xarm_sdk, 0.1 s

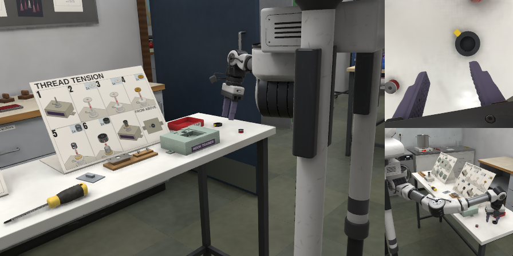R 696 -443 896, 12 19 -97, 84 -54 0, 54. Camera -114 725 1259, 63 -73 -28, -77 -63 -7
arm.set_servo_cartesian([695.8, -443.2, 896.4, 180.0, -13.2, 57.4])
arm.set_gripper_position(417)

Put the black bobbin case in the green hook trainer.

arm.set_servo_cartesian([703.1, -441.7, 903.5, 179.9, -11.4, 58.9])
